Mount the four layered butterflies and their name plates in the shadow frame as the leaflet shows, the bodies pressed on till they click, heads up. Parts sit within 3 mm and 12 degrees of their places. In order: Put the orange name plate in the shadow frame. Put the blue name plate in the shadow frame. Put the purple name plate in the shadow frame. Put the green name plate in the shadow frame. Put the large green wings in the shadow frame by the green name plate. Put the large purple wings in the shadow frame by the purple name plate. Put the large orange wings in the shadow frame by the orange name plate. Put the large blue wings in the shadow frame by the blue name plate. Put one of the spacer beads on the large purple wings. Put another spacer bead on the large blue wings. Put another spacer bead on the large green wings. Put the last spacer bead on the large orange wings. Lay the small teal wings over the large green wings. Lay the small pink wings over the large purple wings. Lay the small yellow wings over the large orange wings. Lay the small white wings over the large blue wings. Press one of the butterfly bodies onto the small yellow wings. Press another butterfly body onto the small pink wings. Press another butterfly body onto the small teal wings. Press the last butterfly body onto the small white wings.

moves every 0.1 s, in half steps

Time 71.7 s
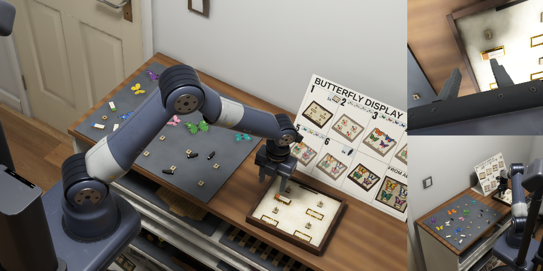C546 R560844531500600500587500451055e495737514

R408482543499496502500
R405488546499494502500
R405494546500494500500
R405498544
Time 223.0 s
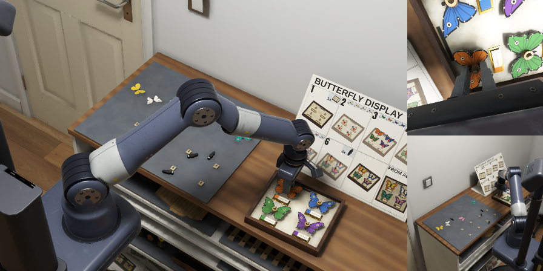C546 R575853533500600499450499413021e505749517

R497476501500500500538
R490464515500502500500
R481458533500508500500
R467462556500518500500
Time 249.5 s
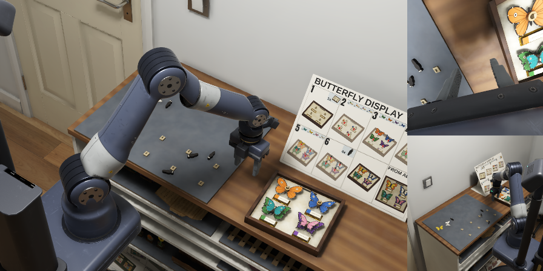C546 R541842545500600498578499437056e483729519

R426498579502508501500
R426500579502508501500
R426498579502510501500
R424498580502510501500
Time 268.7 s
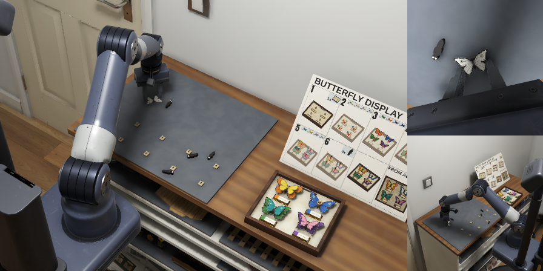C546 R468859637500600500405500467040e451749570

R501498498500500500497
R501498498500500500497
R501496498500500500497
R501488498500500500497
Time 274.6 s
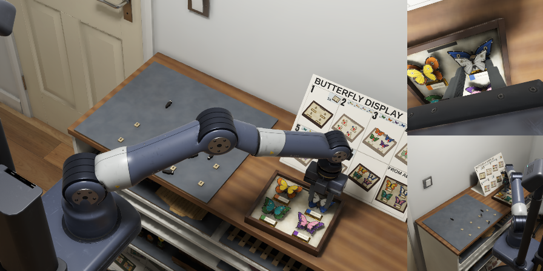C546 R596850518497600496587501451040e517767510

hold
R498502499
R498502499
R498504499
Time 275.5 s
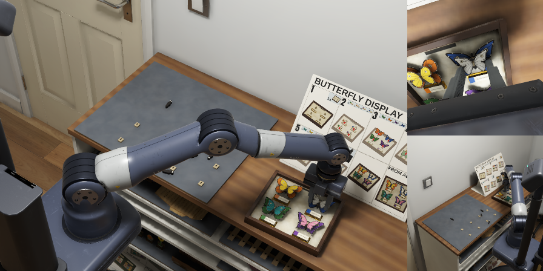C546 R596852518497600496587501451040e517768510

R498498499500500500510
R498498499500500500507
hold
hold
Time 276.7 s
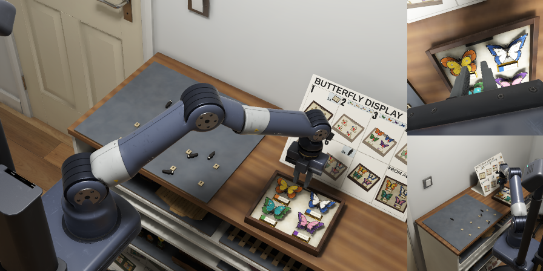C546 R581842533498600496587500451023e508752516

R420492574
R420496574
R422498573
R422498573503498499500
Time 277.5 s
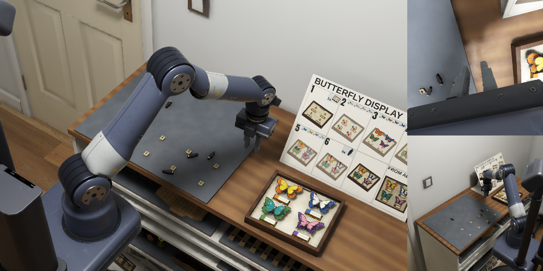C546 R549842564498600498587500451023e488736530

R422498573
R422498573502498501500
R422500573
R422500573503500499500
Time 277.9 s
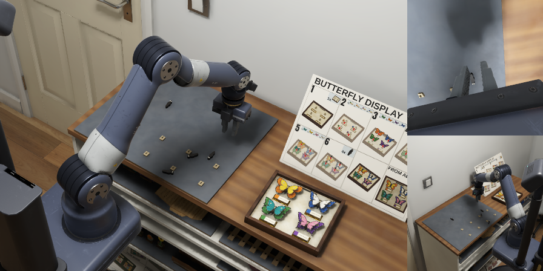C546 R530842582499600498588500452023e479734537

R420498574
R420498574
R421498574
R422500573502498501500
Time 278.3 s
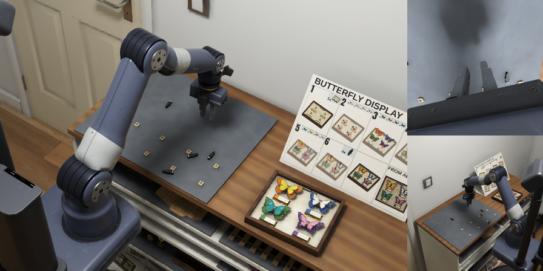C546 R515842597500600499588500452023e471734545

R422500573
R422498573
R422500573
R423504571502500501500
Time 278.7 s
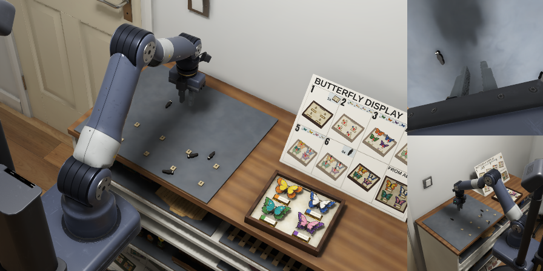C546 R496842616500600499588500452023e463736553

R426512568
R435520561
R449530547
R470534527503498499500
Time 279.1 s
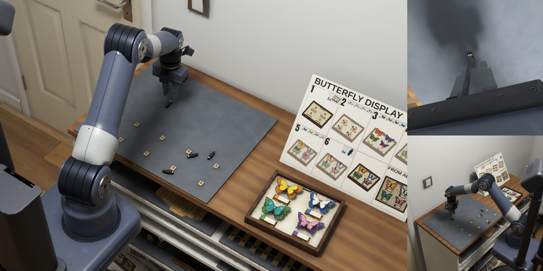C546 R483848628500600499588500453023e458742561

R485530511
R495520502
R501510498
R501502498
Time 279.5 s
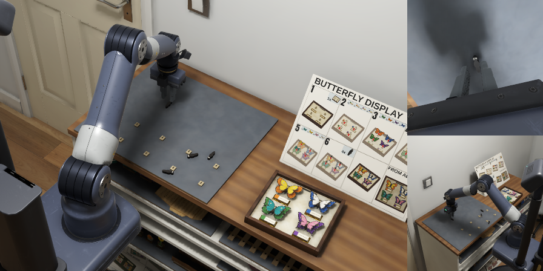C546 R482852629501600500588500453023e457744564

hold
hold
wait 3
R502498494
hold
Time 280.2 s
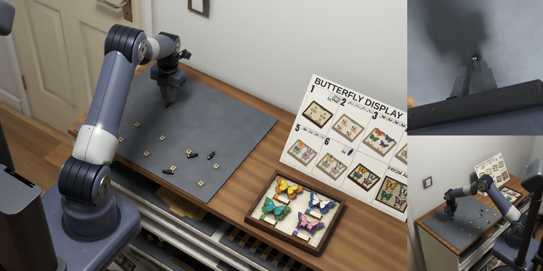C546 R482852629500600500588500453023e457744564

hold
hold
R501506496500502500500
R502514494
R502520494499504502500
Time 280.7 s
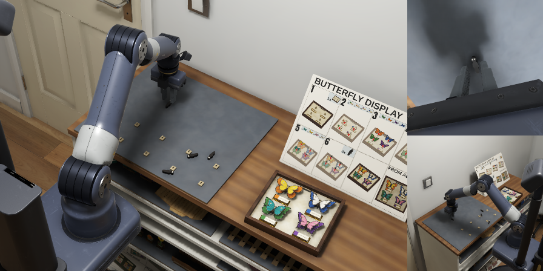C546 R482854629500600500588500452023e458745564

R501520496
R501516498
R499510497
hold
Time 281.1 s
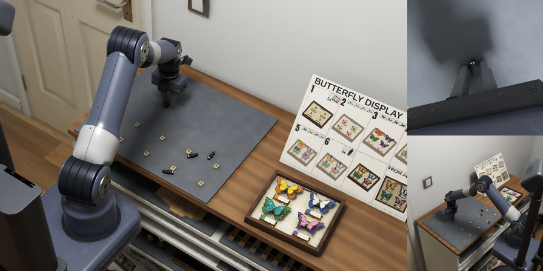C546 R482857628500600500587500451023e458747566

hold
R501498498501500498477
hold
hold
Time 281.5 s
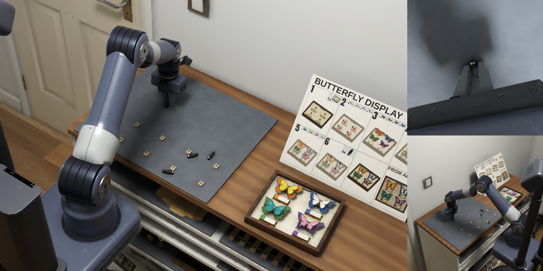C546 R482858628500600500587500451011e458747566

hold
hold
hold
R501488498
R501476496
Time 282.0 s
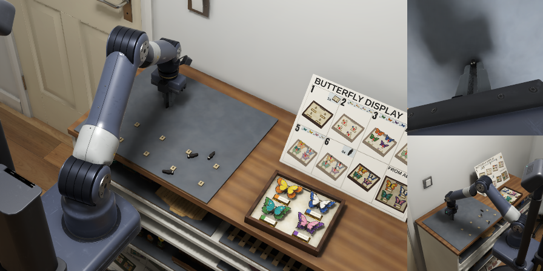C546 R482857629500600500587500451010e458746565

R510458487
R520446476
R540446458
R558456439
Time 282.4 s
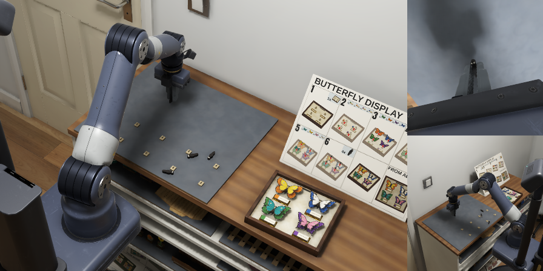C546 R487847624501600500587500451010e459740559

R570470426
R573480423
R575488424
R576494422498502499500
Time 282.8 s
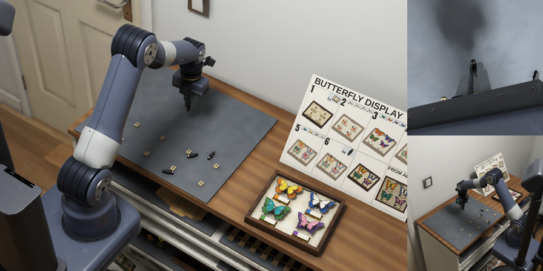C546 R503842607500600500587500451010e465734549

R576498422
R573500423
R573498423
R576498422
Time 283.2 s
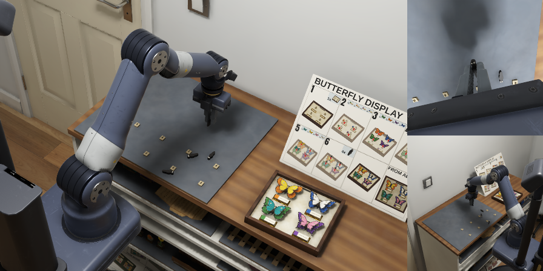C546 R519842590500600500587500450010e473732541

R576498422
R573498423
R573498423
R575500424
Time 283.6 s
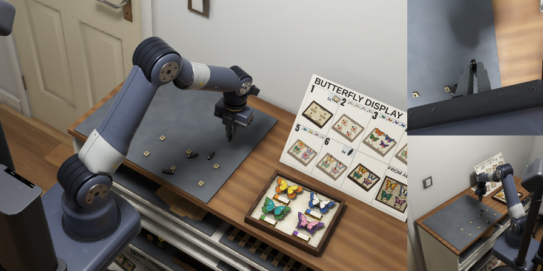C546 R536842574500600500587500450010e480733533

R576500422500502500500
R574498421
R573498423
R575498424
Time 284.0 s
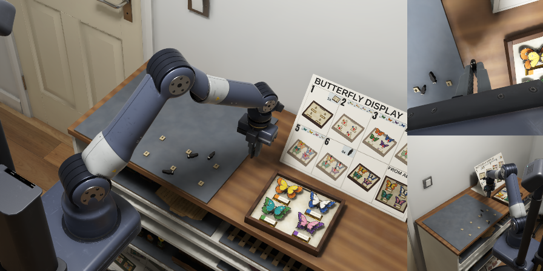C546 R552842556499600500586501450010e489736526

R573500423
R575502424
R568508430
R558512439
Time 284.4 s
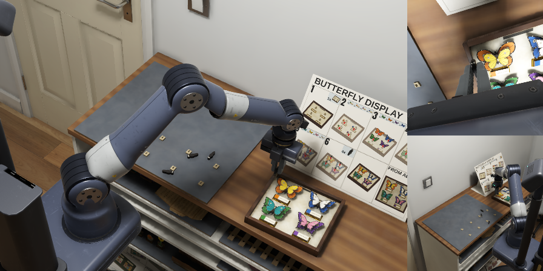C546 R568843540499600500586501450010e498742519

R544518455
R526520472
R511518487
R502512494
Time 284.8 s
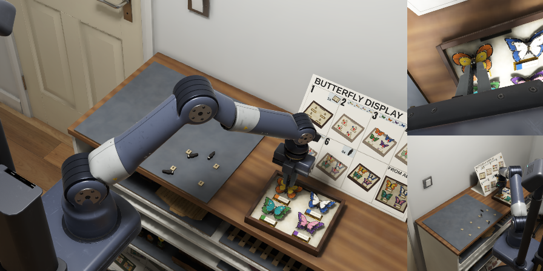C546 R575847533499600500586501450010e503747516

R498506499
R498500499501500498500
hold
hold
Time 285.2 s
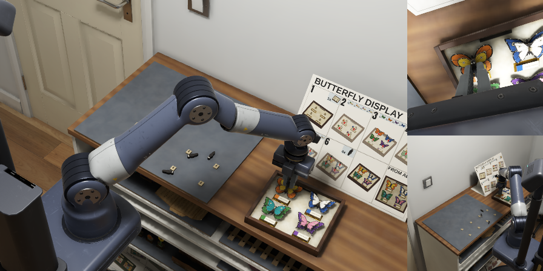C546 R575848533500600500586500450010e503747516

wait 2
R497498501
hold
R497500501
hold
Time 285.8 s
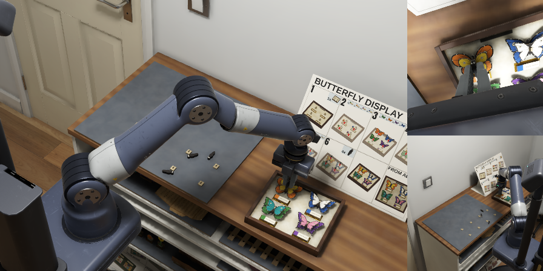C546 R575848533500600500586500450010e503747516

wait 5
R498500499
R498504499
R498506499
R498504499
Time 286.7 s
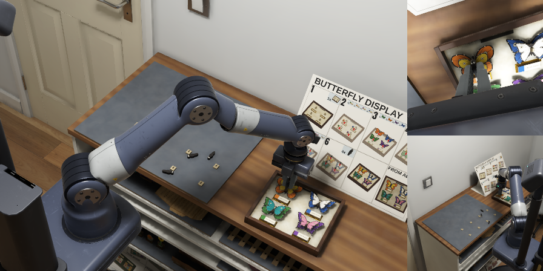C546 R575849533500600500586500450010e504747516

R498502499
R498502499
R498504499
hold
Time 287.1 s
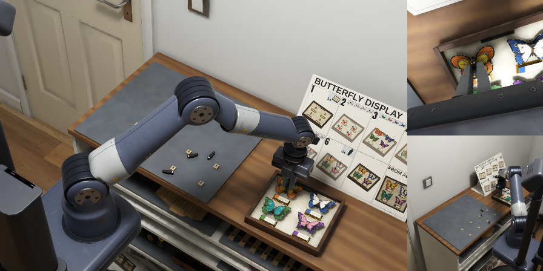C546 R575850533500600500586500450010e504747516

R498502499
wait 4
R498502499
R498504499
R498506499
R498508499
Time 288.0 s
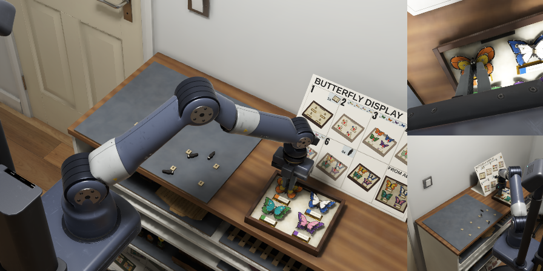C546 R575851534500600500586500450010e504748516

R498510499
hold
R498512499
R498514499
R498516499
hold
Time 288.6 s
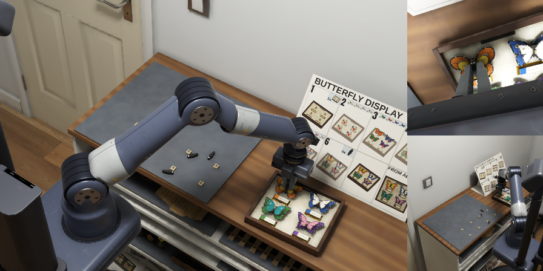C546 R575851534500600501586500450010e504748516

R498500499
hold
hold
hold
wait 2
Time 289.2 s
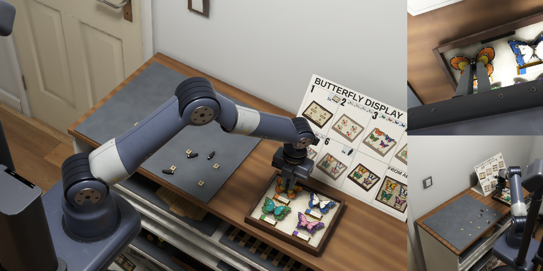C546 R575851534500600500586500450010e504748516

hold
R496498499
hold
hold
R499496497
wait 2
R498494499
hold
R498498499
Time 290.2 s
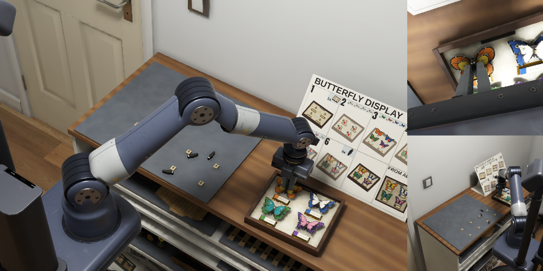C546 R575851534500600500587500450010e504748516

hold
hold
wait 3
R499498497500500500510
R499498497500500500507
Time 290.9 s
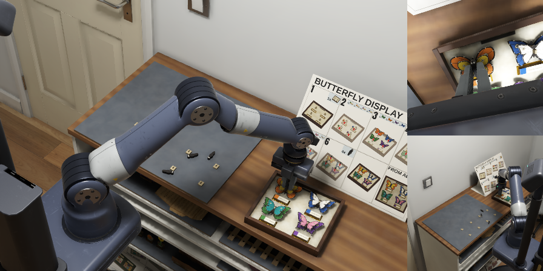C546 R575851534500600500587500450010e504748516

hold
hold
hold
R498490499
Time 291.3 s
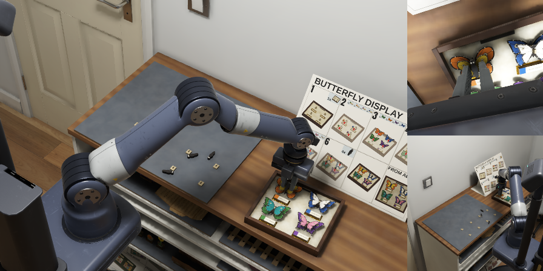C546 R575851533500600500587500450017e504748516

R497482501500500500505
R489472506
R474468516500502500500
R452472529
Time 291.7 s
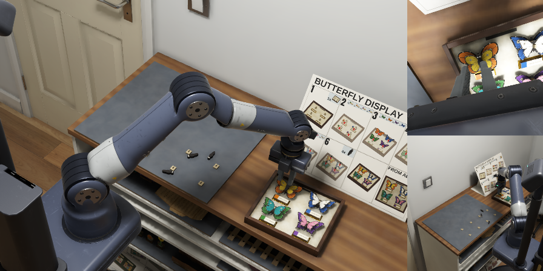C546 R571845536500600500586500449022e501744516

R435478541500504500500
R421484548
R415490553500504500500
R414494554500506500500
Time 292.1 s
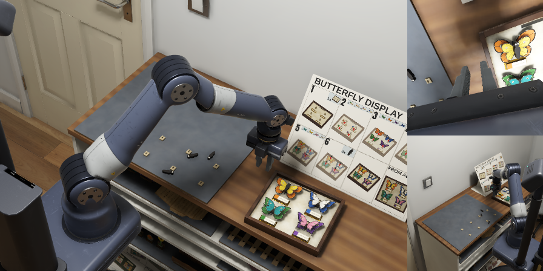C546 R554842547500600500584500446022e491735521

R412496554500506500500
R413498552500506500500
R414500554501506503500
R414504554501506503500
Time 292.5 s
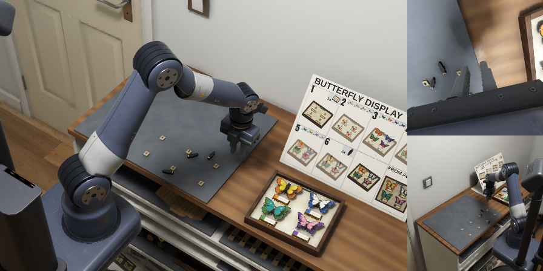C546 R535842559500600500582500442022e480729525

R415510553500506500500
R426518546500504500500
R438526538
R458530524502502501500
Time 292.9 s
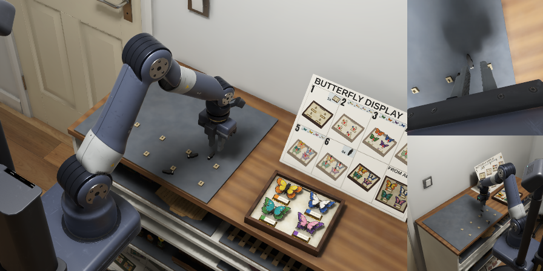C546 R520847569501600499580499440022e474728531

R478530513
R490524505
R497514501
R501506498
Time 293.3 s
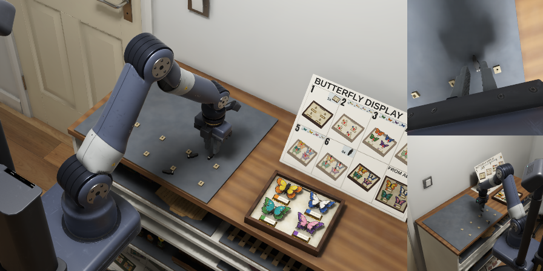C546 R518852570500600500580500440022e475729534

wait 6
R501500498
hold
hold
R500498500
hold
R497504497
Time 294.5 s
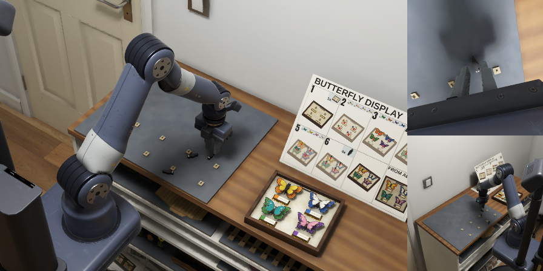C546 R519852570500600500580500440022e475730534

R496512494499498502500
R498518495
R500522496500498500500
R500518496
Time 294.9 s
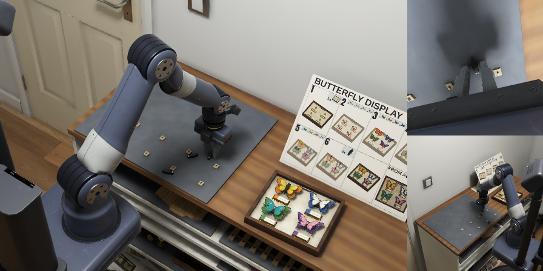C546 R518855570500600500581500441022e477731535

R499512497
hold
hold
R498500499500500500478
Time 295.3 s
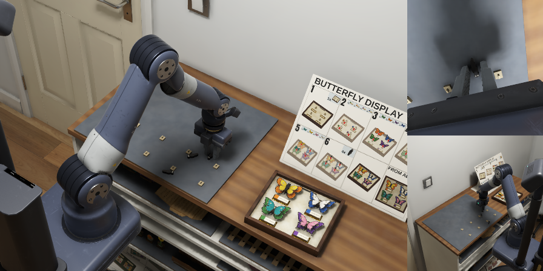C546 R518857569500600500581500441022e478732536

hold
hold
hold
hold
hold
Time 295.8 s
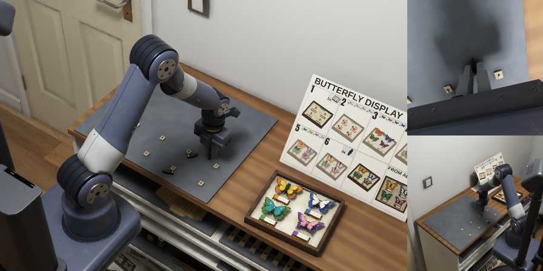C546 R518857569500600500581500441010e478732536

R501488498
R501476496
R508460490500504500500
R516450481500514500500
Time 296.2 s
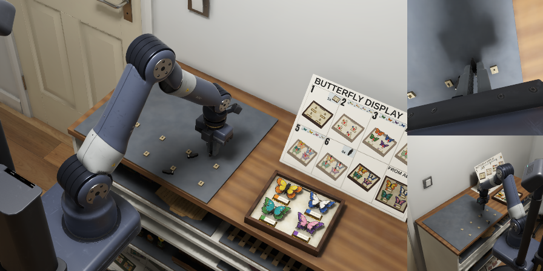C546 R520851568500600500579500439010e476730533

R530452467500534500500
R544460455500552500500
R549472452500562500500
R547480452500566500500
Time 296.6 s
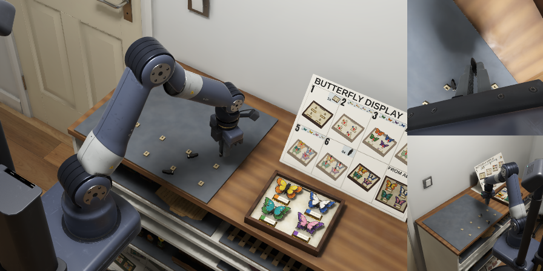C546 R529843559500600500549500413010e476727526

R547488452500566500500
R548492450500566500500
R547496452498566499500
R547496452498566499500
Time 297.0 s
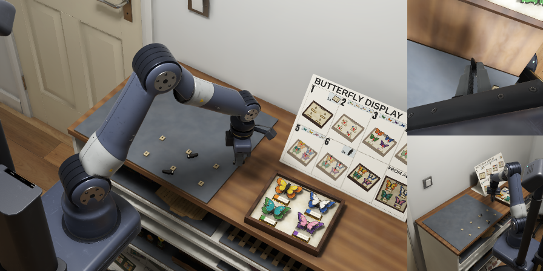C546 R539842548500600500500500400010e480728521

R549498452500566500500
R547500452500566500500
R548500450500566500500
R548498450500566500500
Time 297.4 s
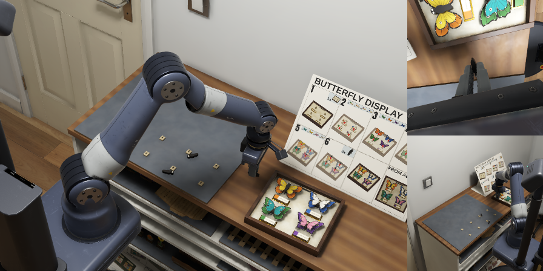C546 R550842537499600500451500413010e486730517

R548498450500566500500
R547498452498566499500
R546500454498566499500
R547498452500566500500
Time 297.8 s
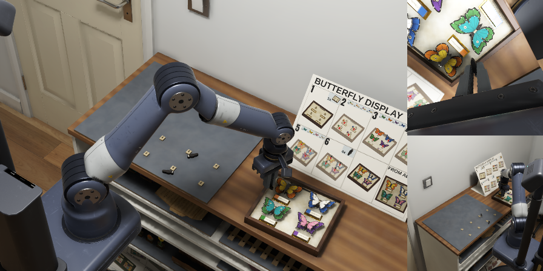C546 R560842527499600499415499448010e492734512

R547498452500566500500
R547498452498566499500
R546500454498564499500
R547500452501566498500
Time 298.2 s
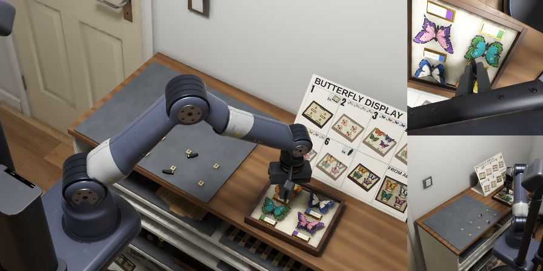C546 R571842516499600499400499496010e498739508

R547502452501566498500
R546504454498564499500
R547506452498558499500
R546510454498548499500
